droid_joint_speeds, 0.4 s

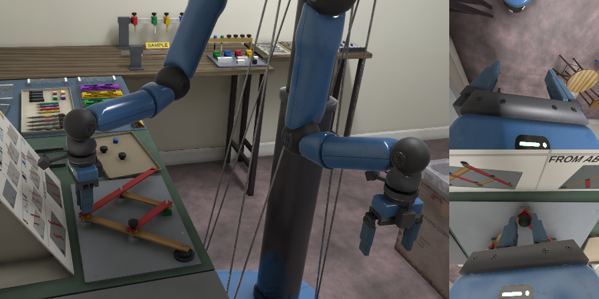R joints -18 25 67 0 -92 -157, 556 -57 870, 0 0 -100, -7 -100 0, 30. L joints 90 -10 123 0 -113 -20, 80 498 938, 0 0 -100, -94 34 0, 94. Torso joints 771. Base. Camera 925 1015 1604, -53 -72 -45, -82 56 7

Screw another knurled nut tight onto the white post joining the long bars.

[0.00, 0.00, -0.01, 0.00, 0.00, -0.35, 0.68, 0.00, 0.00, 0.00, 0.00, 0.00, 0.00, 0.00, 0.000, 0.000, 0.000, 0.000]
